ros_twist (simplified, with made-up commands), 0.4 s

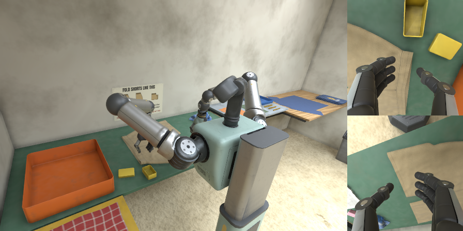R 445 -188 166, 10 -4 -99, 24 97 -2, 47, tips 0 -35 145, 23 29 146, 0 29 146, -23 29 146. L 516 202 111, 0 1 -100, 1 100 1, 46, tips 0 34 145, 23 -30 146, 0 -30 146, -23 -30 146. Base. Camera -414 632 830, 75 -52 -42, -54 -84 7

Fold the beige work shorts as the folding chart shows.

right_twist: {linear: {x: -0.046, y: -0.016, z: -0.104}, angular: {x: 0.03, y: 0.10, z: 0.22}}
right_gripper: {position: 0.048}
right_thumb: {thumb_x: 0.000, thumb_y: 0.006, thumb_z: -0.001}
right_index: {index_x: 0.000, index_y: 0.002, index_z: -0.001}
right_middle: {middle_x: 0.000, middle_y: 0.002, middle_z: -0.001}
right_ring: {ring_x: 0.000, ring_y: 0.002, ring_z: -0.001}
left_twist: {linear: {x: -0.002, y: -0.008, z: -0.054}, angular: {x: 0.00, y: 0.00, z: 0.00}}
left_gripper: {position: 0.047}
left_thumb: {thumb_x: 0.000, thumb_y: -0.006, thumb_z: -0.002}
left_index: {index_x: 0.000, index_y: 0.002, index_z: 0.001}
left_middle: {middle_x: 0.000, middle_y: 0.002, middle_z: 0.001}
left_ring: {ring_x: 0.000, ring_y: 0.002, ring_z: 0.001}
cmd_vel: {linear: {x: 0.000, y: 0.000}, angular: {z: 0.000}}
